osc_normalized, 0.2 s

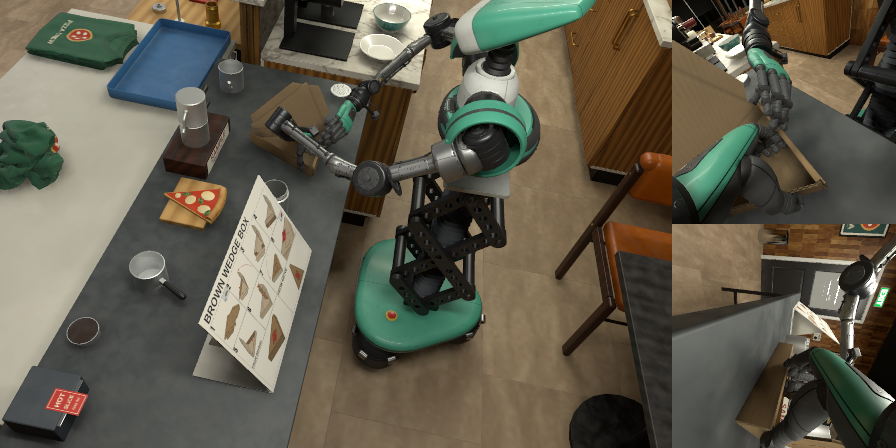R 454 -75 922, 79 28 -54, -27 96 9, 92, tips 14 -11 122, 20 100 126, 4 92 126, -13 106 121, -28 104 102. L 480 28 906, -20 13 -97, 27 96 7, 68, tips 15 -5 124, 21 -88 125, 4 -89 125, -12 -90 122, -28 -91 109. Base. Camera 299 1255 2096, 3 -64 -77, -98 -17 10

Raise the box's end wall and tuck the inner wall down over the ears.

[-0.001, -0.001, -0.019, 0.000, 0.000, 0.000, -0.60, 0.000, 0.000, 0.000, 0.000, 0.000, 0.000, 0.000, 0.000, 0.000, 0.000, 0.000, 0.000, 0.000, 0.000, 0.000, 0.000, 0.000, 0.000, 0.000, 0.000, 0.000, -0.11, 0.000, 0.000, 0.000, 0.000, 0.000, 0.000, 0.000, 0.000, 0.000, 0.000, 0.000, 0.000, 0.000, 0.000, 0.000, 0.000, 0.000, 0.000]
